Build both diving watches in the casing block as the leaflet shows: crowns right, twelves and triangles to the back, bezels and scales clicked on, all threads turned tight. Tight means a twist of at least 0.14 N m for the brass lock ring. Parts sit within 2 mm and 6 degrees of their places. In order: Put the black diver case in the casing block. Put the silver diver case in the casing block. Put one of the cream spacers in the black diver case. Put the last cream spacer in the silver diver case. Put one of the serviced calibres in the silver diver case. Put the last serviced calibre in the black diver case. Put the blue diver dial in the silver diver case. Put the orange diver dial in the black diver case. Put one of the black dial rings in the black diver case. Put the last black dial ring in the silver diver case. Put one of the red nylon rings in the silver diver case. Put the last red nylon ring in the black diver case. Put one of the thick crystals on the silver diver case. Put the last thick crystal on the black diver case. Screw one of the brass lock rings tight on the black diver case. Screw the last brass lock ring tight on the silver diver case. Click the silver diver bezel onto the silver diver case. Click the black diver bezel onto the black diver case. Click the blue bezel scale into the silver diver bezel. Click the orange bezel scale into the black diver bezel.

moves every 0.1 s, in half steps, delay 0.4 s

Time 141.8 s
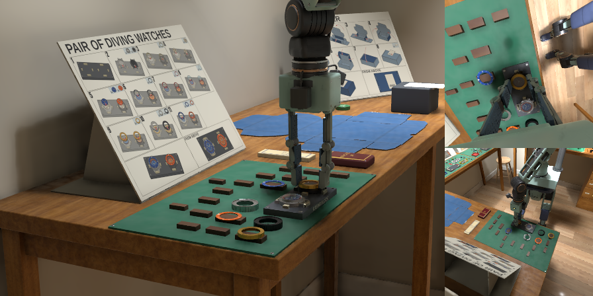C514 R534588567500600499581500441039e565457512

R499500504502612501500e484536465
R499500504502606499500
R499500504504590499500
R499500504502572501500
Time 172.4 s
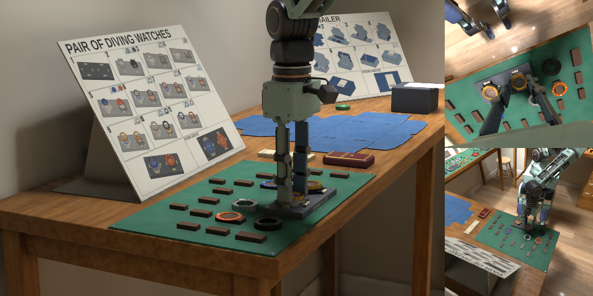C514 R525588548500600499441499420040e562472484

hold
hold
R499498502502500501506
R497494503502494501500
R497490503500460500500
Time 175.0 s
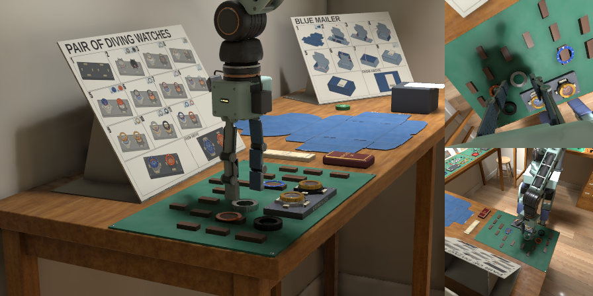C514 R504587554500600500560500580057e560462515

R500512500
R500522500
R500522500
R500516500
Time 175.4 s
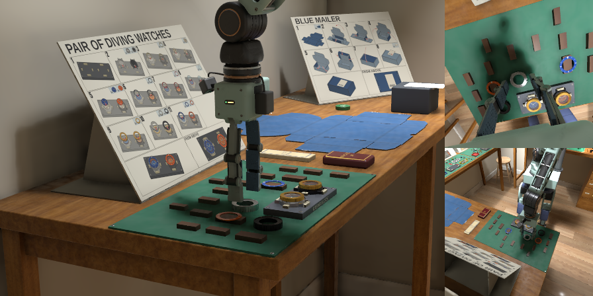C514 R504587554500600500549500587057e560462516

R500510500
hold
hold
hold
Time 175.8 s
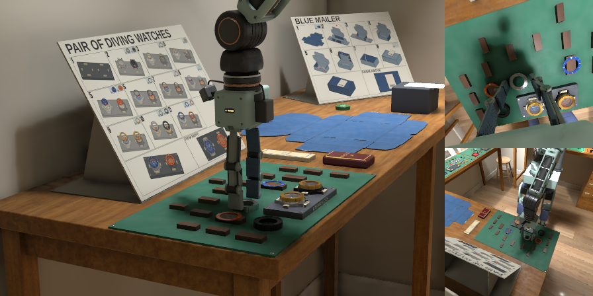C514 R504591554500600500549500587057e559463517

hold
R500500500500500500483
hold
hold
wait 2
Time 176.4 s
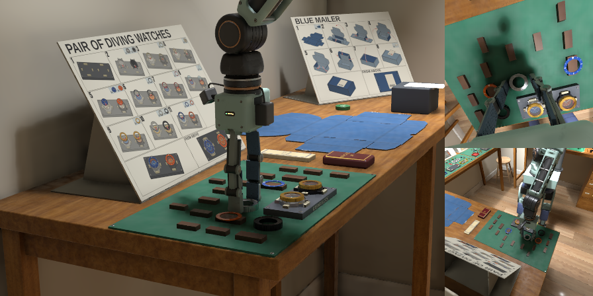C514 R504592554500600500549500587057e559464517

R500500500500500500493
R500500500500500500504
hold
hold
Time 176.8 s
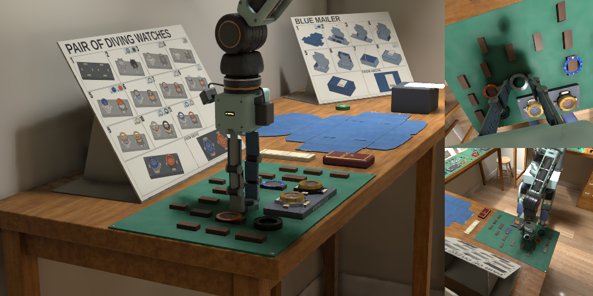C514 R504592554500600500549500587045e559464517

hold
hold
R500486500
R505470497
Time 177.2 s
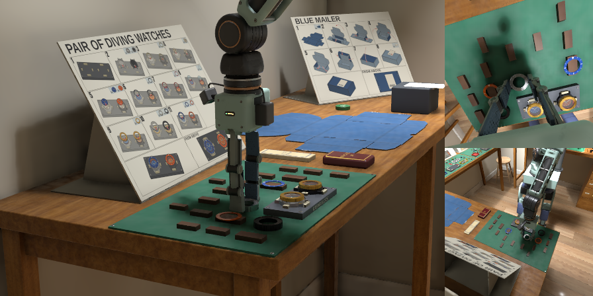C514 R504592554500600500549500587045e559464517

R527454492
R553450487
R575466482
R582488480
R564506485
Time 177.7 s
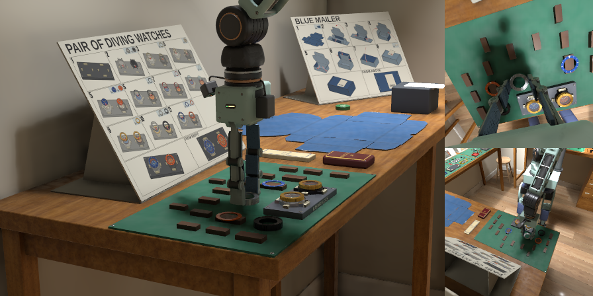C514 R505588553500600500549500587045e560462517

R537512491
R516514496
R504514499e489508493
R500514500e489510495
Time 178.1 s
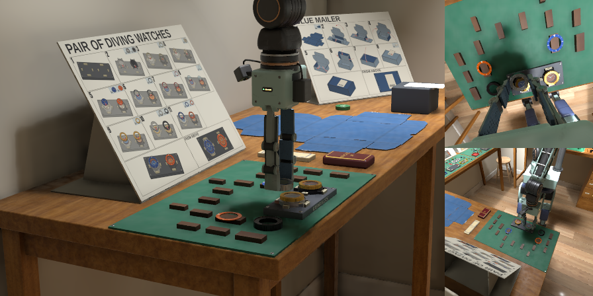C514 R521582550499600501549500587045e571451515

R498512499
R500508500
R500504500
hold
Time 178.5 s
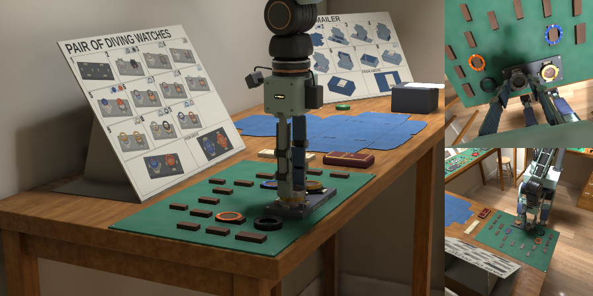C514 R524585549500600500549500587045e572450514

hold
R500500500
hold
R500500500500500500510
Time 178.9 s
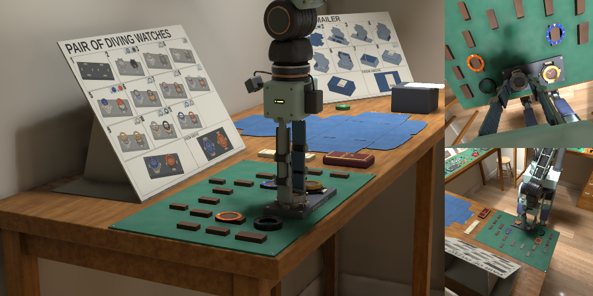C514 R524587549500600500549500587045e570451514

R500500500500500500507
hold
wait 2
R500496500
R500492500
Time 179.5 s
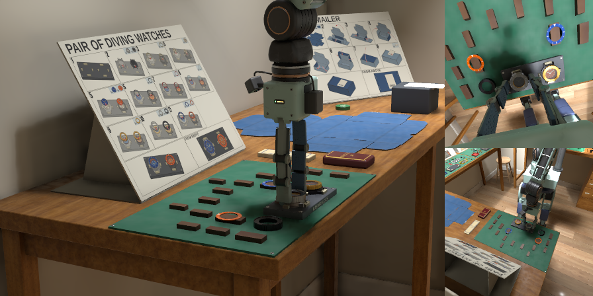C514 R524587549500600500549500587052e570451514

R500490500
R500490500
R500492500
hold
R500500500
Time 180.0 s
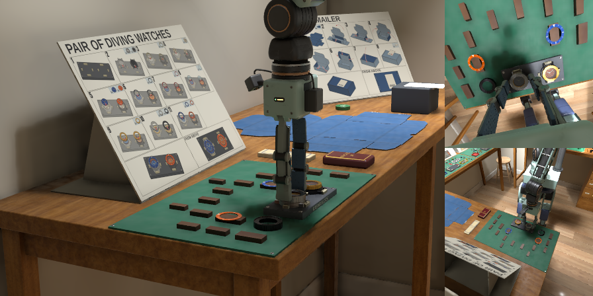C514 R524586549500600500549500587052e571451514

hold
R500500500500500500483
hold
hold
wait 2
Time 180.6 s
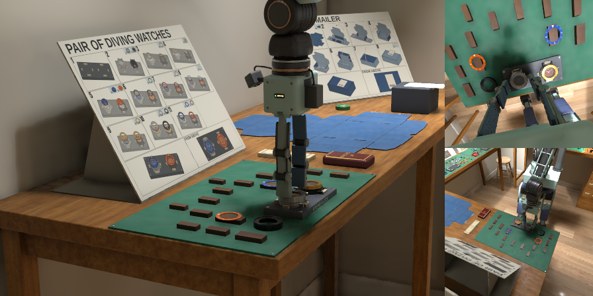C514 R524585549500600500549500587052e572450514

R500504500
R500510500
R500514500
R500514500
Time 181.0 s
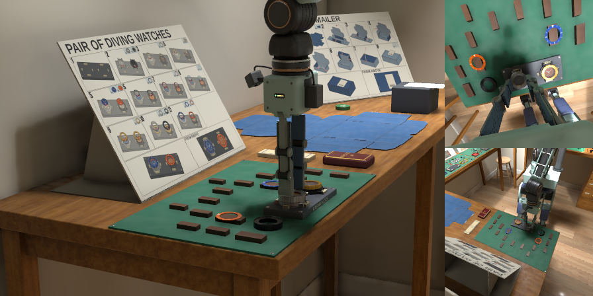C514 R524584549500600500549500587035e572450514

R500518500
R500520500
R500520500
R500520500501500498497
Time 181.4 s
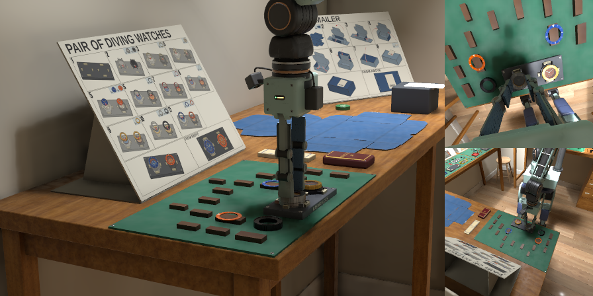C514 R524585549500600500549500587036e571450514

R500514500501500498509
R500508500
R501500502
R501494502
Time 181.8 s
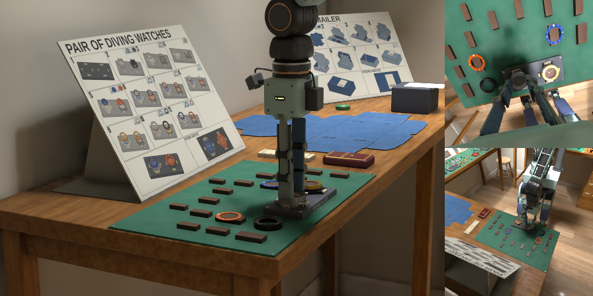C514 R524586549499600500549500587036e571451514

R500494500
hold
hold
hold
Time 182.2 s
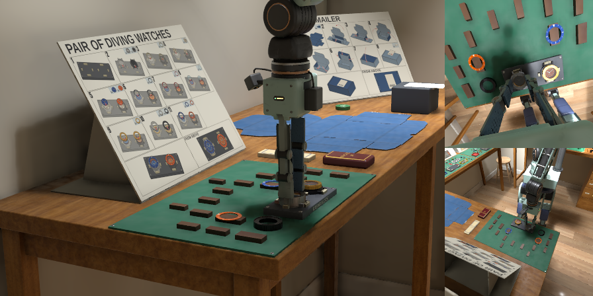C514 R524585549500600500549500587035e571451514

hold
R496492493500500500522
R490484483
R474486456
R461496434
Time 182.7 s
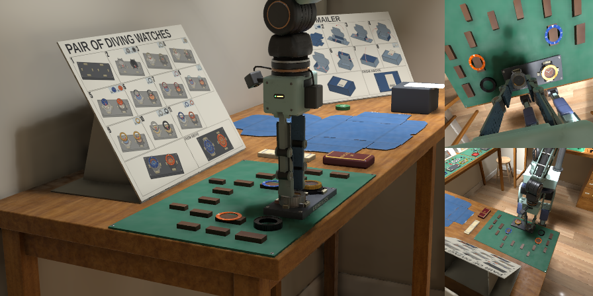C514 R524585549500600501549499587035e572450514

R454508422
R457518427
R471524451
R487526478
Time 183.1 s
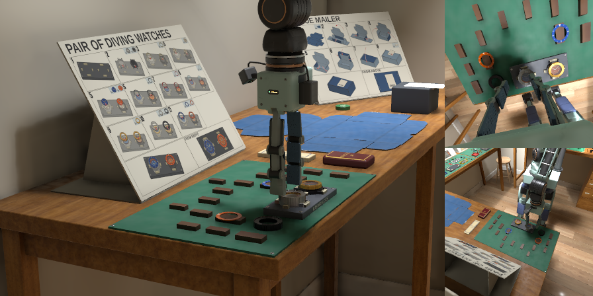C514 R520582542500600500549500587057e573450511

R496516493
hold
hold
hold
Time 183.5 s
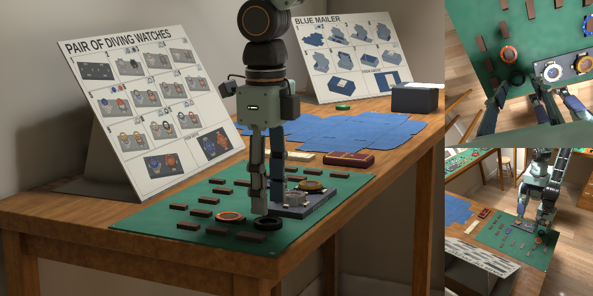C514 R513586529501600501549499587057e569454504

R499512502
R502522501
R502522501
R500516500499500502500
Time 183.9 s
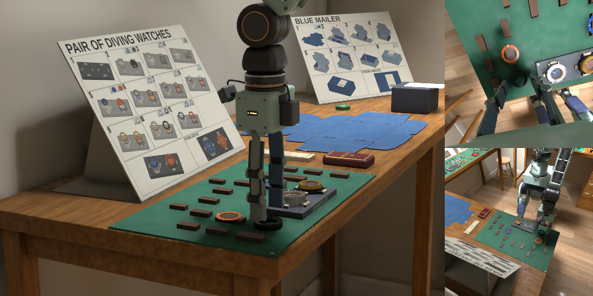C514 R512587529500600501549499587057e568455503

R500510500
hold
hold
hold
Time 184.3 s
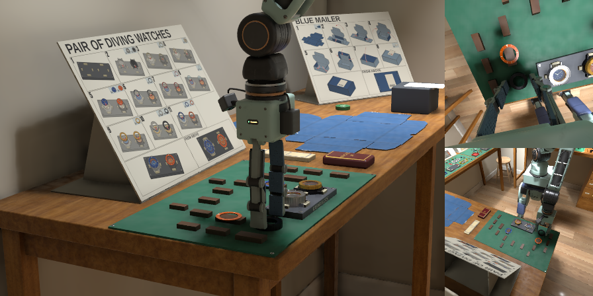C514 R512591529500600500549500587057e566457504

hold
hold
R498498499
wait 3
R500500500500500500482
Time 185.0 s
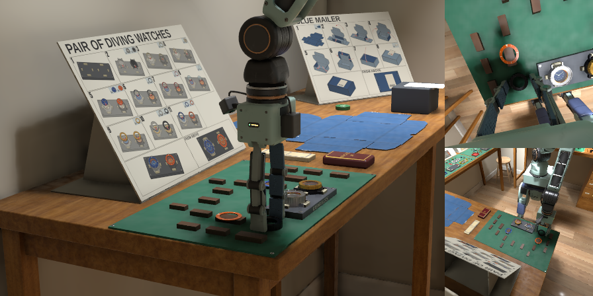C514 R512592529500600500549500587057e566457504

hold
hold
hold
hold
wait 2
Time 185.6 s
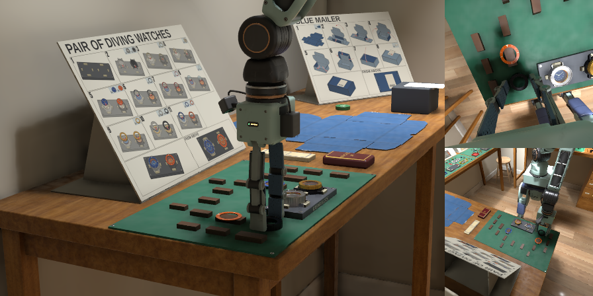C514 R512592529500600500549500587051e566457504

R499486502
R503470505
R513452522
R526446544e531466516
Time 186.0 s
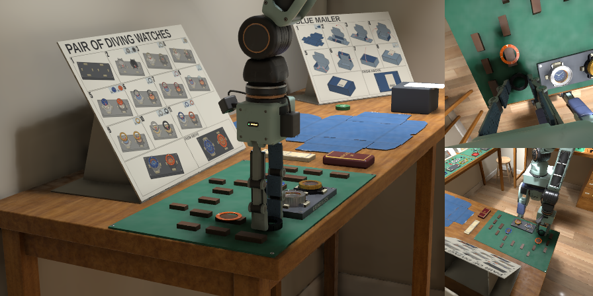C514 R512592529500600500549500587045e566457504

R540462568e525472529
R550484587e515480545
R555498599e509486552
R555500597e507490551
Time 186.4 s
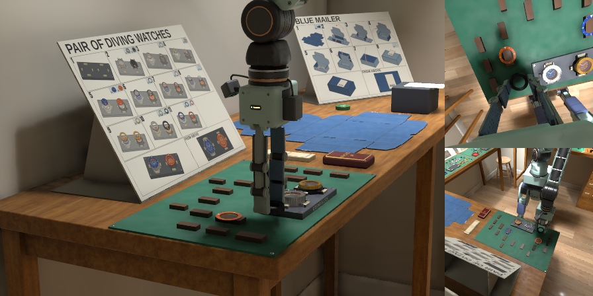C514 R514584532499600500549500587045e570453505

R553502590e506494549
R544504577e504498542
R531510556e498502532
R519514532e493506519
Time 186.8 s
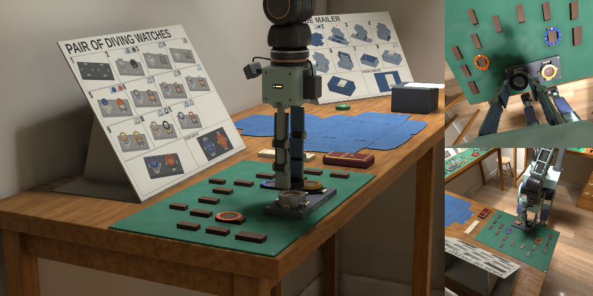C514 R525581551499600500549500587045e574448514

R509516513
R503516503
R500514500
R500512500
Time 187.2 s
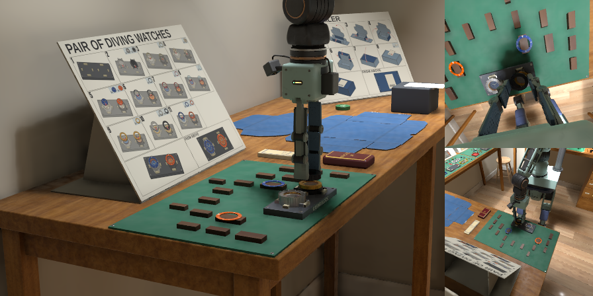C514 R533582566499600500549500587045e575447524

R500508500
R500504500
R500502500
hold
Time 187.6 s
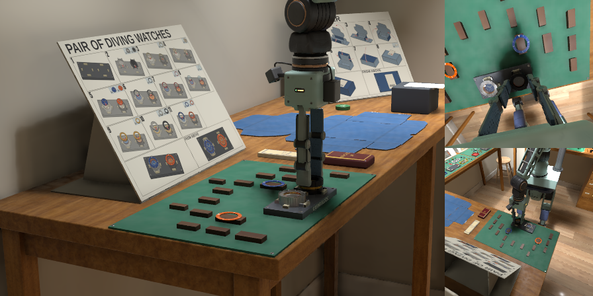C514 R534586567500600500549500587045e573449525

hold
R500500500500500500510
R500500500500500500508
hold
hold
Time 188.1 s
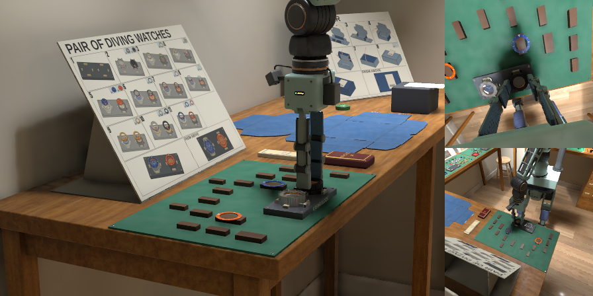C514 R534587567499600500549500587045e572449526

hold
R500494500
R501486498498500499500
R501486498
hold
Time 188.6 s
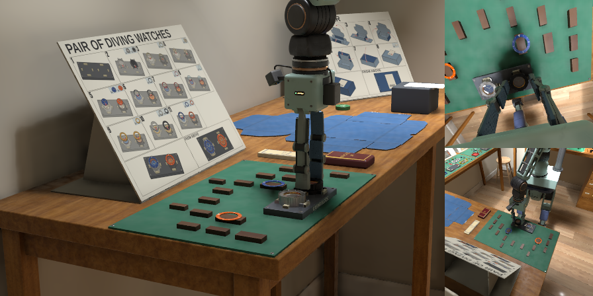C514 R534587567499600500549500587053e572449526

hold
R498502499500500500482
hold
R500506500
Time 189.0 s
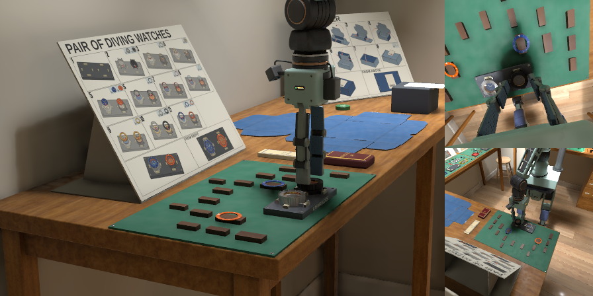C514 R534584567500600500549500587053e574448525

R500512500
R500514500
R500516500
R500518500
R502520501
